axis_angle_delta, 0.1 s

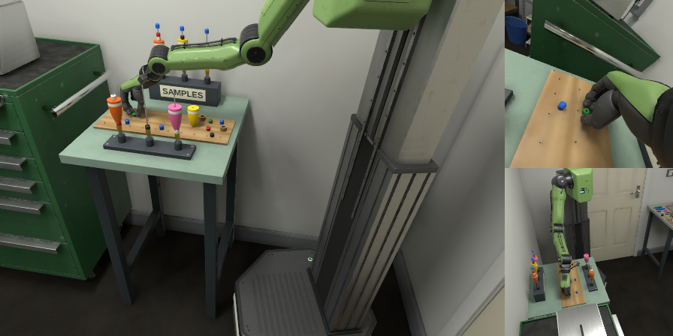R 585 -371 18, 6 2 -100, 84 -54 4, 16, tips 15 31 124, 23 62 125, 6 62 125, -10 41 66. Base. Camera 360 676 548, -14 -80 -59, -99 13 7

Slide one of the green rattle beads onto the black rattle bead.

position: 0.0 0.0 -0.4; rotation: 0.15 -0.43 0.89 0.2; gripper: 0.8; thumb: 0.0 0.4 0.0; index: 0.0 -0.4 0.0; middle: 0.0 -0.4 0.0; ring: 0.0 0.0 0.0
base: 0.0 0.0 0.0
